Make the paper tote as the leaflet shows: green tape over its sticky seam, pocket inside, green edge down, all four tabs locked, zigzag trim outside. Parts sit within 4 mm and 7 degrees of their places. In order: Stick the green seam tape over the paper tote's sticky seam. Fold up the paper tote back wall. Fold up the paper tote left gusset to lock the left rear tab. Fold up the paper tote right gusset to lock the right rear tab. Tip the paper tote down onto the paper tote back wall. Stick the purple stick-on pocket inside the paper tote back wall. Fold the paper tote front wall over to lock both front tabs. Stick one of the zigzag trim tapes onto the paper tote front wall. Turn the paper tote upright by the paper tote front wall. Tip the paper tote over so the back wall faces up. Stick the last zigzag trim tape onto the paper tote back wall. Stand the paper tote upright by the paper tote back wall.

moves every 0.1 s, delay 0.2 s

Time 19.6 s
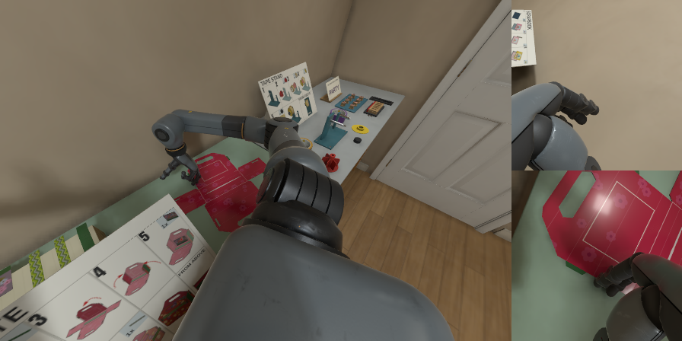C547 R426629360447578469572562531096t516489622i529603625m506604625r487540566e519575354 L366526240447483583585486551096t517513622i529394623m506393625r482393621e432613183 E432547

Ri501508497
R501503501500501499500
R501503501
Ri501508497
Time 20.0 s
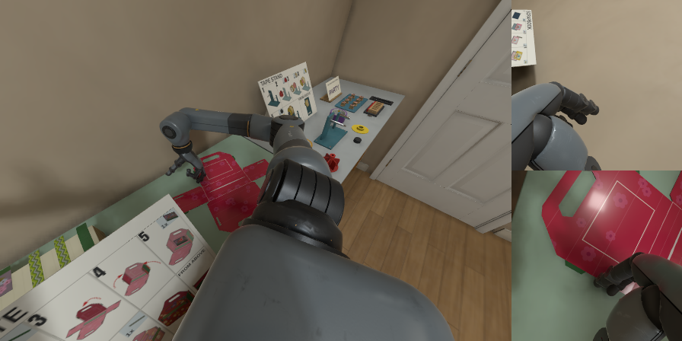C547 R429629363445578471574562526096t516489622i529603624m506605624r487540566e523573354 L366526240447483583585486551096t517513622i529394623m506393625r482393621e432613183 E432547

R502501501m500501500
R502491503
R502481506500499501500m500499500
R506478517504494504500i500497501
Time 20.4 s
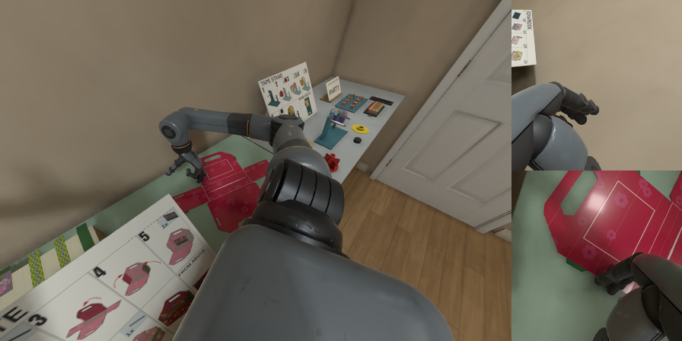C547 R429629363446579472575561526096t516489622i529608623m506607624r487540566e523573354 L366526240447483583585486551096t517513622i529394623m506393625r482393621e432613183 E432547

R513482529508490507500i499494502
R517489537509492507500
R517496542508496505500e518490498
R515502543506502503500i500499501
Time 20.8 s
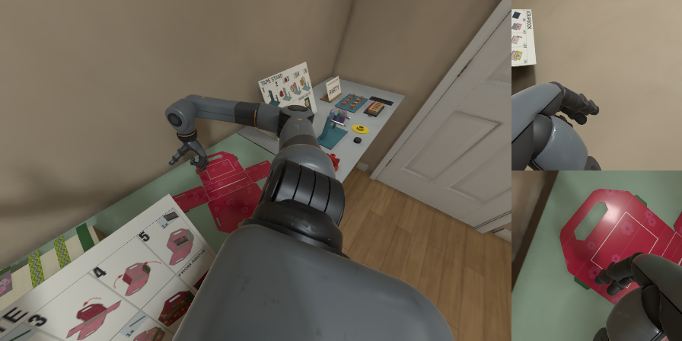C547 R433620373443577473567563538096t516489622i529606623m506606624r487540566e528566355 L366526240447483583585486551096t517513622i529394623m506393625r482393621e433613183 E432547

R513507542503508502500
R512509542502511501500
R512510539502511501500
R507506523
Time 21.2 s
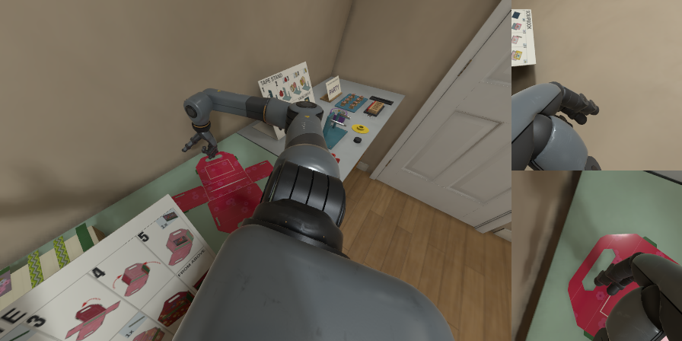C547 R440622392438576481567564539096t516489622i529605624m506606624r487540566e533563354 L366526240447483583585486551096t517513622i529394623m506393625r482393621e432613183 E432547

R502502507501502500500
hold
hold
hold
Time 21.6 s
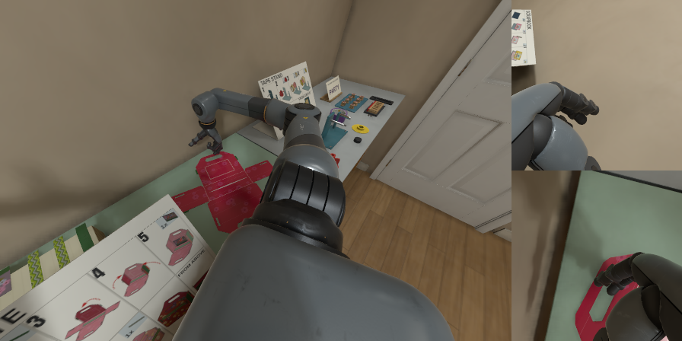C547 R442624401436576487569563534096t516489622i529604624m506606624r487540566e532565354 L366526240447483583585486551096t517513622i529394623m506393625r482393621e432613183 E432547

hold
R507507503502502501500
R512512504503504501500
R509508503502503501500
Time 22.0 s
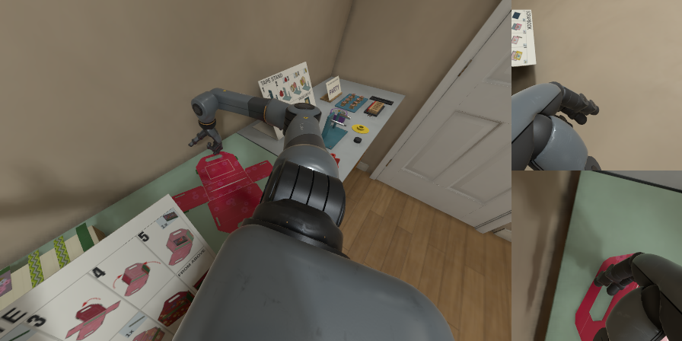C547 R442624401436576488569563535096t516489622i529604624m506606624r487540566e532565354 L366526240447483583585486551096t517513622i529394623m506393625r482393621e432613183 E432547

R504502501
R500500500
hold
hold
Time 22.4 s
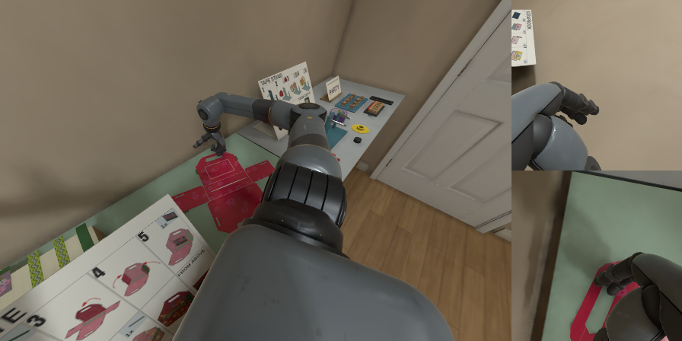C547 R445627402435576493570563534096t516489622i529604624m506606624r487540566e535564354 L366526240447483583585486551096t517513622i529394623m506393625r482393621e432613183 E432547

R500501500
R500502500
R500502500
hold
